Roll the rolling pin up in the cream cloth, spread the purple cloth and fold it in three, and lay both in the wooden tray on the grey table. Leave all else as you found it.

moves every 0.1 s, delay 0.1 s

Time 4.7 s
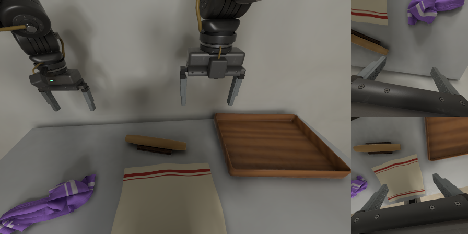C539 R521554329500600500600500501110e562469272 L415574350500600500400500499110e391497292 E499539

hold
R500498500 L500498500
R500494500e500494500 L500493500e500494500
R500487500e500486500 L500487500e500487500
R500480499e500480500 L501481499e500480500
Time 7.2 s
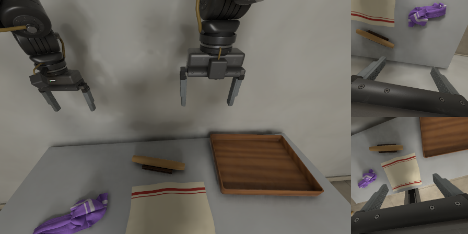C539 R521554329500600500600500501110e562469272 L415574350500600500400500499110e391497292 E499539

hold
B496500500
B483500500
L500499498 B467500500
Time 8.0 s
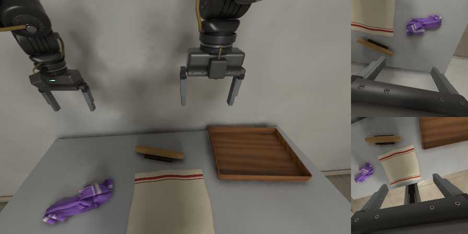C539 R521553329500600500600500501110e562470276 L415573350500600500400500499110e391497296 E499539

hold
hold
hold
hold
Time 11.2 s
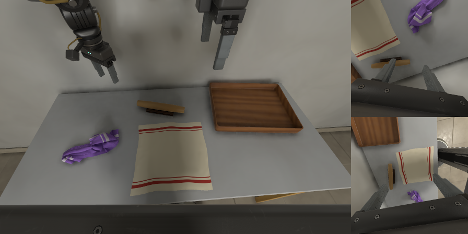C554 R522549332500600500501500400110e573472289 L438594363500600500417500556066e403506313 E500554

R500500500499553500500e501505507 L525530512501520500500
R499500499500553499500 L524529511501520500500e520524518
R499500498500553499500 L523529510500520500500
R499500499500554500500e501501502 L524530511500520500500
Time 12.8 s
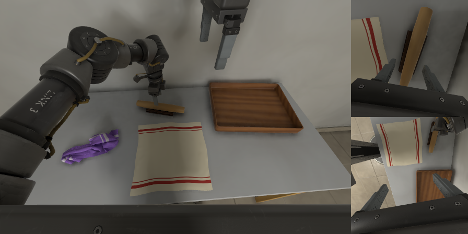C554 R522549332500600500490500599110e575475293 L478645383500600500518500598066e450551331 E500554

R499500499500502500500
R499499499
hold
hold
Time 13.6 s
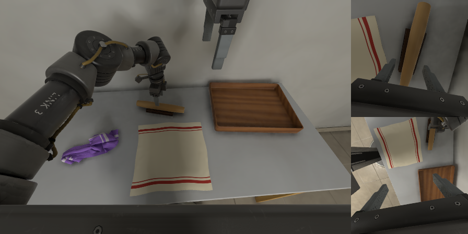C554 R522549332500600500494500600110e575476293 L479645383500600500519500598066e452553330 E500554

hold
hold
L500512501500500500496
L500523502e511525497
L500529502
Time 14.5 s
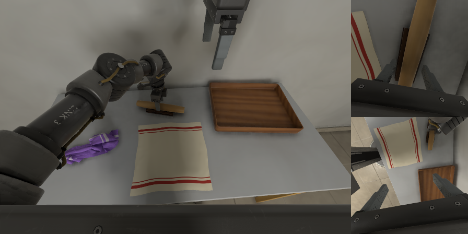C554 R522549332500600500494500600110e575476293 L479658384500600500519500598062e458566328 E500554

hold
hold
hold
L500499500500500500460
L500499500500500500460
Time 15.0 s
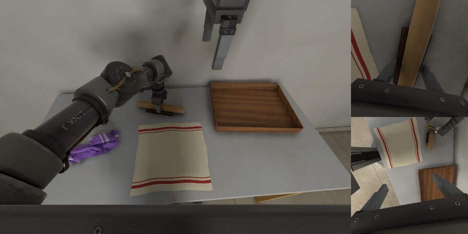C554 R522549332500600500494500600110e575476293 L479662384500600500519500598062e460570327 E500554

L500500500500500500460
L500500500500500500460
L500500500500500500490
L500500500500500500490
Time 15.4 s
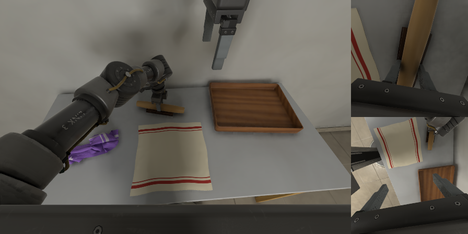C554 R522549332500600500494500600110e575476293 L479662384500600500519500598041e461570327 E500554

L500500500500500500490
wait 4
R505519490498500499460 L501489493
R509538480496500498460 L502478485
R512548475495500498460e519519519 L505472476500499500500
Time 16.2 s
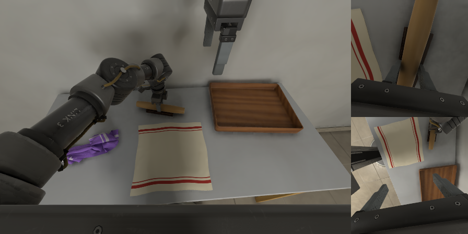C554 R523554329501600498494502600110e576477295 L479659382500600500519500598041e459568328 E500554

R512546475494500498500 L508478464
R512546474494500498460 L510485455500498499500
R511546474495500498460 L510491450500496499500e468490503
R511546475495500498460 L510497447499495500500e479496501
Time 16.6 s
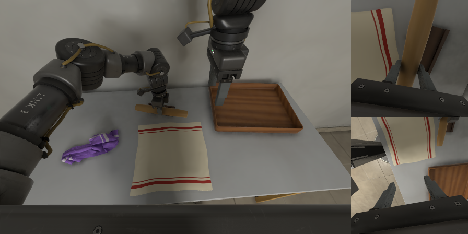C554 R528574319504599490495510599070e583486303 L482652367500600501517499599041e441557332 E500554

R512546476495500498460 L510501446499494500500e485502500
R512546476495500498473 L512503446499494500500
R512545476495500498500 L511503446499494500500
R512546475494500498500e496529520 L511503445499494500500e502507501
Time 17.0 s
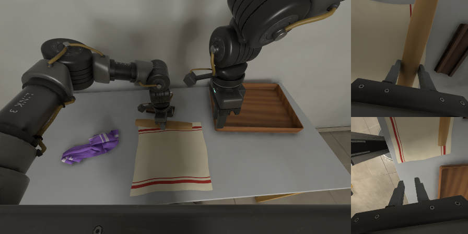C554 R533593308507598483495517598026e585497312 L487652344500600501508499600041e433557332 E500554

R511546475495500498500 L511503447499494500500e509500500
R512546475495500497500 L511504446499494500500e516499500
R512546476495500497500 L510504448499494500500e519505499
R512546476495500498500 L510507452499495500500e522508498
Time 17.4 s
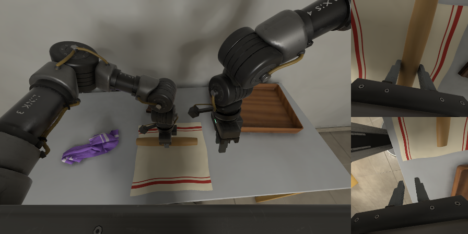C554 R538614298511596476496525597026e583510321 L492654322500600500499500600041e437559332 E500554

R511546476495499498500 L508512458500497500500e525504498
R511546476495500498500 L507516466500498500500e522507498
R511543477496500498500 L505517474e518515496
R507526486497500499500 L503516483e509516497
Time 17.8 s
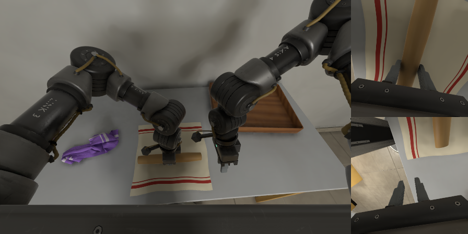C554 R543633288514594469497532595026e580529328 L495659306500600501494499600041e446561331 E500554

L502516490500500500517e507514497
L501510495
R500499499
hold
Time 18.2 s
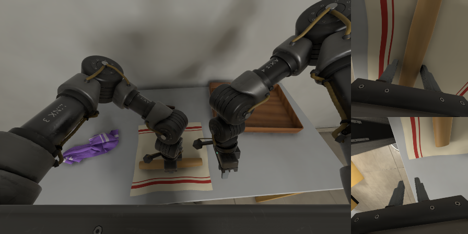C554 R544637286514593467497534594026e579536330 L496664302500600501494499600058e450567330 E500554

R500500500
hold
hold
hold
hold
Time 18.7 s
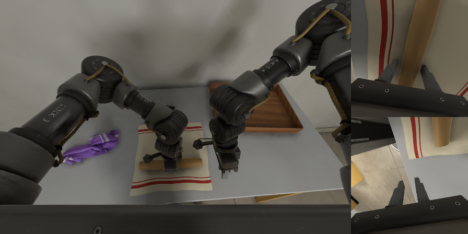C554 R544637285514593467497534594026e579537330 L496664302500600500494500600058e450567329 E500554

hold
R499500500
hold
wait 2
R496503499 L497487495
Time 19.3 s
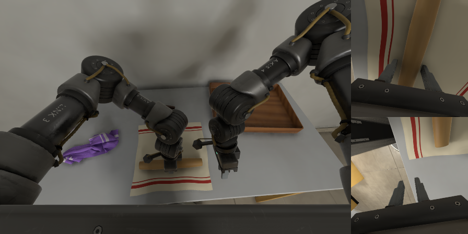C554 R544637286514593467497534594026e579537330 L496664302500600500494500600058e450567329 E500554

R492506498501500500500 L493476490
R486511496502500501500 L487476483499500500500
R480515493503500502500 L481483477499500501468
R475519492506500503500 L478490472498500502500
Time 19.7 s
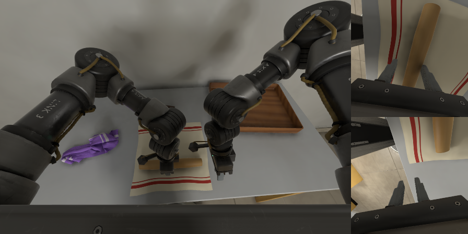C554 R540641284513594469497532595026e575539331 L492656297500600500494500600058e448562330 E500554

R472522492509500504500 L477497471498500502500e507492500
R471524492513500505500 L476502470497500503500e511493499
R472524492515500506500 L475505471496500504500e509501498
R472522492516500507500 L476506472496500504500e506509498
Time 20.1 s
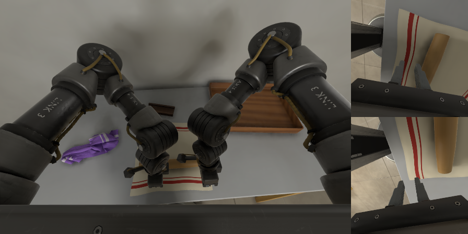C554 R528651281508598483495518598026e560549332 L482655285497600497494503600026e451559330 E500554

R473521492515500507500e449529489 L478506474496500503500
R482513495510500505500e468523491 L486504484
R493505498 L494502494499500501500
hold
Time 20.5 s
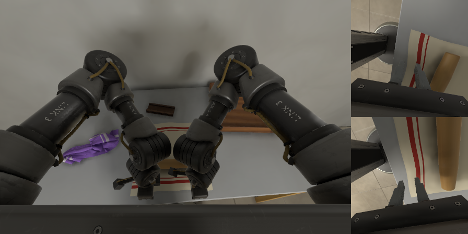C554 R519658279500600500494500600026e542560329 L475658276493600493494507600026e453564330 E500554

L502500500
hold
hold
L499500499
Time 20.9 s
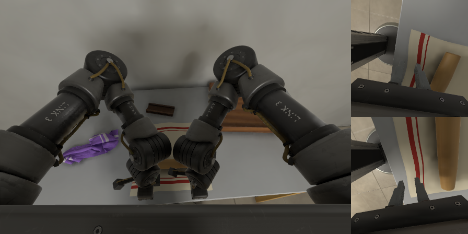C554 R519658279500600500494500600026e541560328 L474658276493599493494507600026e452564329 E500554

hold
hold
hold
hold
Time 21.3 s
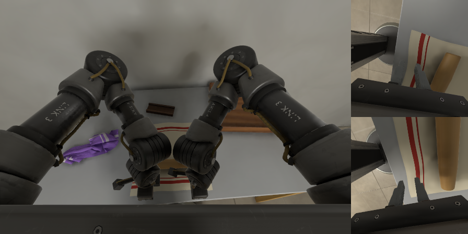C554 R519658279500600500494500600026e541560328 L474658276493599493494507600026e453564329 E500554

hold
R500510501500503500500e507516500 L500509500503497497500e502505499
R500519502500506500500e515531499 L500519501506495494500
R500523501500505500500e514533498 L499523502506495495500
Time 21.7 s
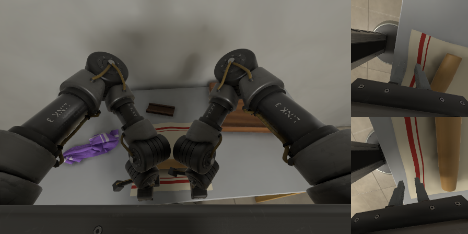C554 R519660279500600500497500600026e542562329 L475660276496600495491504600026e453565329 E500554

R500521501500503500500 L499521502504497497500
R500516500 L499516501
R500510500 L500510500501499499500
R500505500 L500505500
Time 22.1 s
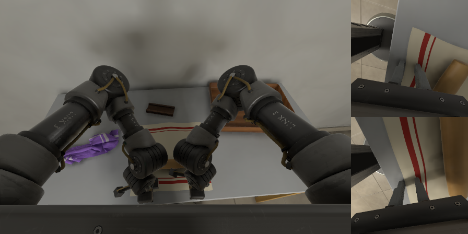C554 R519668279500600500501500600026e547574328 L474668277500600500487500599026e451574328 E500554

hold
hold
R500504500499500500474 L500504500499500500474
hold
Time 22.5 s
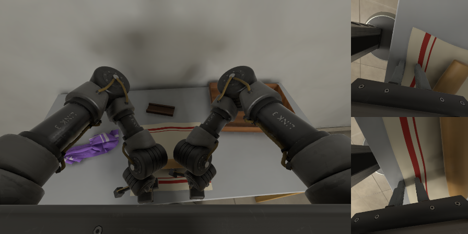C554 R519668280500600501501499600026e547574328 L474668277500600501487499599026e451574328 E500554

hold
R500504498499500500500
hold
hold
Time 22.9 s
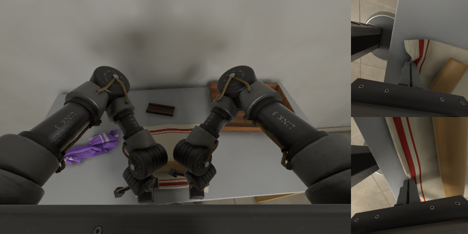C554 R519668280500600501501499600002e547574328 L474668277500600501487499599002e451574328 E500554

hold
hold
R500492503 L499492504499501501500
R500479509499499500500 L499480510499502501500
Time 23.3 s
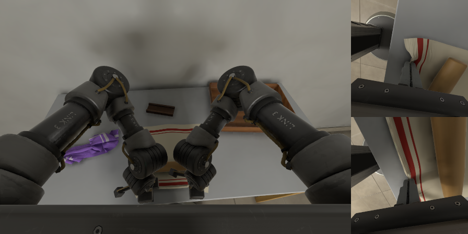C554 R519668280500600501501499600002e547574328 L474668277500600500487500599002e451574328 E500554

R499472516500497500500 L499472516499503501500
R498472520500496500500 L499472520498503501500
R498478525500496499500 L499477525498503501500
R498483530500497499500 L499483529498503501500
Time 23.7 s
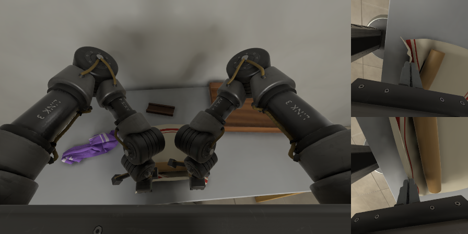C554 R518657287499600500497500600002e550563330 L474657284499600499491501600002e446562331 E500554

R498489533500498500500 L499489533499503501500
R498494534e521486502 L499495534e475484501
R498500533 L499500533e479489500
R498503531 L498503531
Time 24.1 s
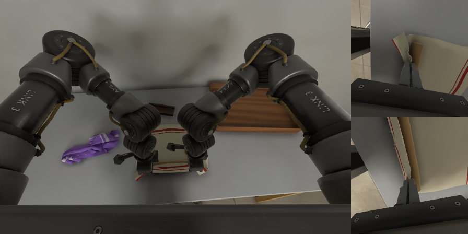C554 R517653302500600500494500600002e561554332 L473653299498600497494503600002e433552332 E500554

R498507528 L498507527
R498510524 L498509524
R499513520 L499513520
R500514516 L499514517
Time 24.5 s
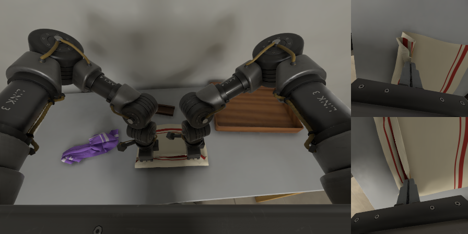C554 R517656312500600500495500600002e565554332 L473655309498600497494503600002e429552331 E500554

R500510509 L499510509
hold
R500500500
L500500499
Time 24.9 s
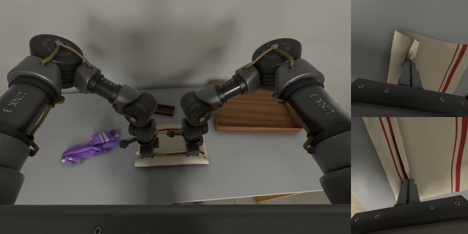C554 R517659315500600500495500600002e566557332 L473659312498600497494502600002e427555331 E500554

hold
hold
R500500500499500500512 L500501501500500500512
R500502502497500499500 L500502503498500499500
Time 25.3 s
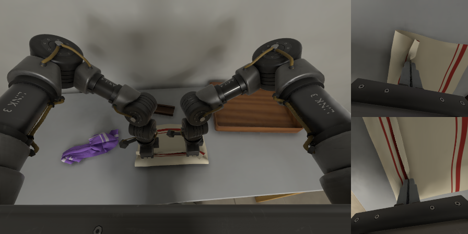C554 R517659315500600500495500600002e566557332 L473659312498600497494502600002e427555331 E500554

R500503505494500499500 L500504506495500498500
R499504510494500500500 L499504511495500498500
R499503513495500500500 L499503514497500499500
R499496509 L501495510499500499500
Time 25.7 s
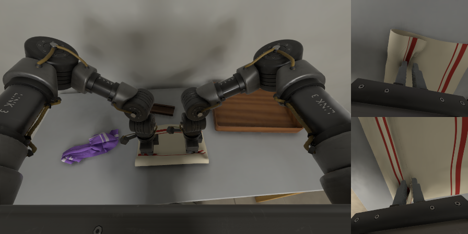C554 R517660318500600493495507600014e567558332 L472660316500600492494508600014e424556331 E500554

R498487504499500502500 L502487503500500498500
R493483497501500506500e510488500 L507484493502500495500
R487485493502500510500e512491500 L514486485503499491500
R480491491503501514500e518502499 L521492480504499486500
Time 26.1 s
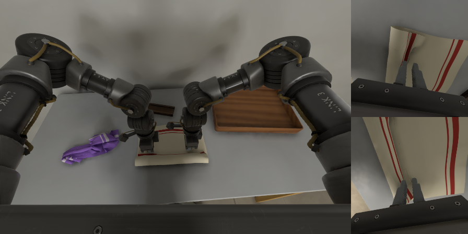C554 R514656319495600492494508600014e569557332 L475656316505600493495507600014e421555331 E500554

R477497490503501517500 L525498477504499483500
R475499491503501518500 L527500478505500482500
R477501491502500517500 L525503479505499484500e485526495
R484500494502500513500 L518505484503499488500e489522495
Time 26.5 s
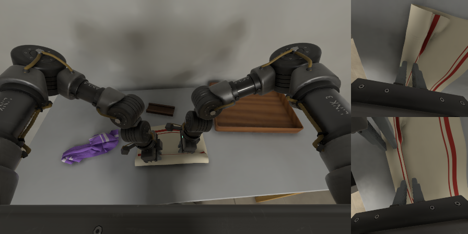C554 R505654315472596496494502600014e577559331 L485655306528596500495502600014e414560329 E500554

R491500496501501508500 L510508492502500493500
R496501498 L504507504501500496500
R498501499500500501500 L500503516
R500500495 L499503522
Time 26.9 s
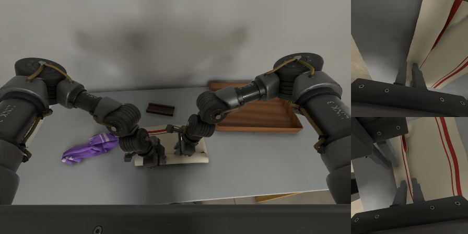C554 R501654314462593498495500600014e582565330 L489656305538593503494499600014e411567327 E500554

R501500489 L499503523
R501503487 L498503522
R501506490 L498502521
R500507497 L498503522
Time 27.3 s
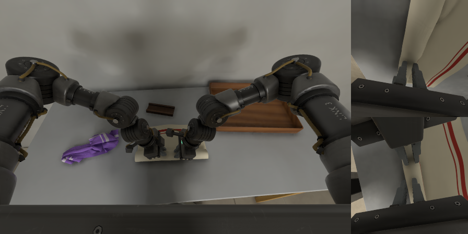C554 R501655310462593498494500600014e582566330 L488656314538592502494500600014e407566327 E500554

R500507506 L498504523
R499505515 L498503521
R500503520 L497501518e501494501
R499504522 L498497512
